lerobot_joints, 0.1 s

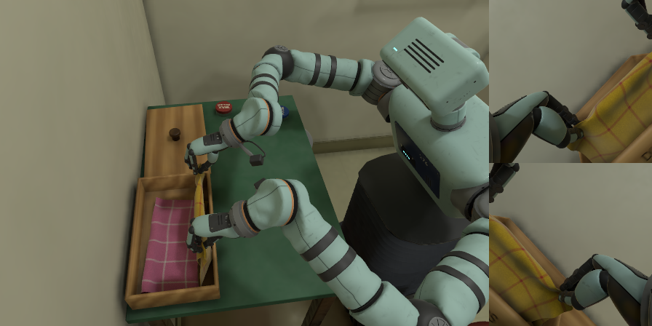R joints 118 49 -69 92 75 -101 107, 729 -72 137, 34 -4 -94, 93 -11 34, 0, tips 11 27 104, 17 38 104, 5 38 105. L joints 103 53 -48 91 70 -88 76, 752 118 137, 34 -4 -94, -93 11 -34, 0, tips 13 -26 104, 19 -37 104, 3 -36 104. Torso joints 44. Base. Camera 742 438 723, -16 -64 -75, -97 25 0
{"right_j1.pos": 118.1, "right_j2.pos": 49.1, "right_j3.pos": -68.5, "right_j4.pos": 91.8, "right_j5.pos": 75.5, "right_j6.pos": -101.3, "right_j7.pos": 107.1, "right_grip.pos": 0, "right_thumb_x.pos": 11.3, "right_thumb_y.pos": 26.8, "right_thumb_z.pos": 104.5, "right_index_x.pos": 17.3, "right_index_y.pos": 37.8, "right_index_z.pos": 104.0, "right_middle_x.pos": 4.5, "right_middle_y.pos": 37.7, "right_middle_z.pos": 104.5, "left_j1.pos": 103.1, "left_j2.pos": 53.4, "left_j3.pos": -48.5, "left_j4.pos": 90.9, "left_j5.pos": 70.2, "left_j6.pos": -87.9, "left_j7.pos": 76.4, "left_grip.pos": 0, "left_thumb_x.pos": 13.2, "left_thumb_y.pos": -26.3, "left_thumb_z.pos": 104.1, "left_index_x.pos": 18.5, "left_index_y.pos": -37.5, "left_index_z.pos": 103.9, "left_middle_x.pos": 2.7, "left_middle_y.pos": -36.4, "left_middle_z.pos": 104.3, "t1.pos": 44.0, "forward.pos": 0.0, "left.pos": 0.0, "turn_left.pos": 0.0}

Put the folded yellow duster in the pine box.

{"right_j1.pos": 115.3, "right_j2.pos": 48.0, "right_j3.pos": -69.2, "right_j4.pos": 89.7, "right_j5.pos": 70.4, "right_j6.pos": -97.2, "right_j7.pos": 105.6, "right_grip.pos": 0, "right_thumb_x.pos": 14.3, "right_thumb_y.pos": 45.1, "right_thumb_z.pos": 98.1, "right_index_x.pos": 16.0, "right_index_y.pos": 26.9, "right_index_z.pos": 99.0, "right_middle_x.pos": 4.3, "right_middle_y.pos": 33.6, "right_middle_z.pos": 102.1, "left_j1.pos": 101.2, "left_j2.pos": 51.3, "left_j3.pos": -49.2, "left_j4.pos": 87.5, "left_j5.pos": 66.2, "left_j6.pos": -83.6, "left_j7.pos": 74.2, "left_grip.pos": 0, "left_thumb_x.pos": 14.8, "left_thumb_y.pos": -42.5, "left_thumb_z.pos": 98.8, "left_index_x.pos": 15.4, "left_index_y.pos": -26.7, "left_index_z.pos": 99.1, "left_middle_x.pos": 3.7, "left_middle_y.pos": -31.7, "left_middle_z.pos": 101.7, "t1.pos": 43.9, "forward.pos": 0.1, "left.pos": 0.2, "turn_left.pos": 0.0}
